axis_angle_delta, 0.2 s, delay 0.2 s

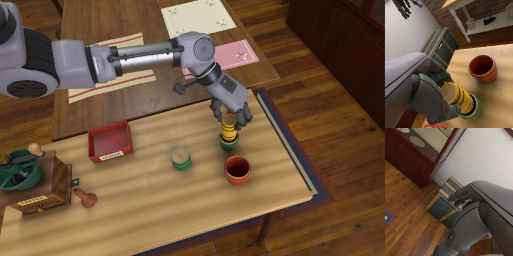R 623 -10 216, 0 0 -100, 100 0 0, 96, tips 15 -12 123, 26 105 124, 5 106 125, -16 106 122, -40 102 103. L 350 312 116, 1 -2 -100, -64 77 -2, 36, tips 15 -22 124, 23 -73 125, 5 -72 124, -12 -43 56, -28 -40 51. Base. Camera 172 -55 664, 12 57 -81, 93 -34 -11

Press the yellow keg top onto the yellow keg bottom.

right position: 0.0 0.0 0.0
left position: 0.0 0.0 -3.8; rotation: -0.27 -0.96 0.01 0.5; gripper: 2.1; thumb: 0.3 -3.1 -0.9; index: -0.1 1.7 -0.4; middle: 0.0 1.4 -0.4; ring: 0.0 0.1 0.1; little: 0.0 0.0 0.0
